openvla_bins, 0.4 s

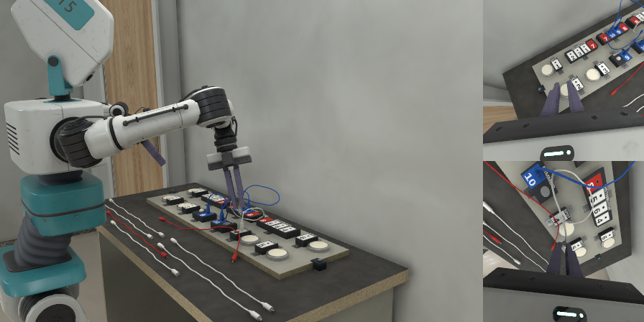R -8 132 1371, 20 98 -4, 97 -21 -9, 11. L -320 3 1826, 59 76 27, 19 19 -96, 19. Base. Camera 554, -3 -98 -21

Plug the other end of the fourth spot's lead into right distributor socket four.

168 117 138 182 152 127 0 128 128 128 128 128 128 37 128 128 128
